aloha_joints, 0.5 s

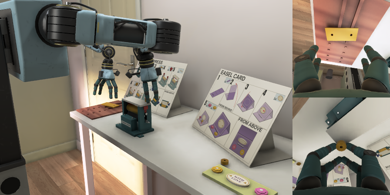R joints 81 26 -95 96 -106 84 -163, 474 -70 147, 10 -7 -99, 57 82 0, 19, tips 19 -17 130, 19 18 131, -19 6 126, -19 -5 126. L joints 94 51 -125 83 -75 68 -51, 466 326 86, -18 -4 -98, 24 -97 0, 109, tips 19 62 131, 19 -63 131, -19 -63 131, -19 63 131. Torso joints 820. Base. Camera -228 -994 479, 57 78 -27, 80 -60 -3
[1.645, 0.898, -2.178, 1.448, -1.311, 1.179, -0.890, 0.97, 0.019, 0.062, 0.131, 0.019, -0.063, 0.131, -0.019, -0.063, 0.131, -0.019, 0.063, 0.131, 1.411, 0.453, -1.660, 1.677, -1.854, 1.463, -2.853, 0.17, 0.019, -0.017, 0.130, 0.019, 0.018, 0.131, -0.019, 0.006, 0.126, -0.019, -0.005, 0.126, 0.820, 0.000, 0.000, 0.000]

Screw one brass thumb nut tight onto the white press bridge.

[1.646, 0.898, -2.178, 1.449, -1.311, 1.178, -0.889, 0.97, 0.019, 0.062, 0.131, 0.019, -0.063, 0.131, -0.019, -0.062, 0.131, -0.019, 0.062, 0.131, 1.401, 0.448, -1.647, 1.669, -1.850, 1.496, -2.648, 0.03, 0.019, -0.004, 0.125, 0.019, -0.004, 0.121, -0.019, -0.001, 0.123, -0.019, 0.003, 0.122, 0.820, 0.000, 0.000, 0.000]
